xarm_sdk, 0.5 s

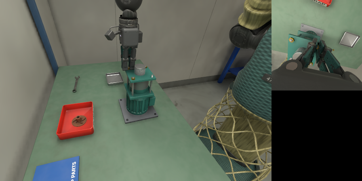R 675 -302 984, 0 0 -100, -16 -99 0, 8. Camera 869 151 1234, -37 -70 -61, -90 43 5
arm.set_servo_cartesian([675.4, -301.8, 984.3, -179.7, 0.1, -9.2])
arm.set_gripper_position(60)

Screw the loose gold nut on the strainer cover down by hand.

arm.set_servo_cartesian([676.2, -300.9, 984.0, -179.9, 0.1, -8.9])
arm.set_gripper_position(174)
